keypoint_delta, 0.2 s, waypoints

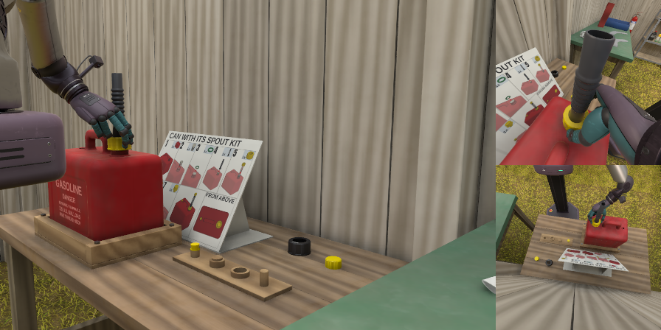R -312 117 1122, 29 89 35, 76 1 -65, 50, tips 14 12 124, 23 76 126, 6 77 126, -10 42 56, -22 41 51. Base. Camera 390, 0 16 99, 100 0 0

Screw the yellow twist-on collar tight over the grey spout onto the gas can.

R486501515548500475498500472t503519498i499492499m500490498r500499500l501500501 B500500500
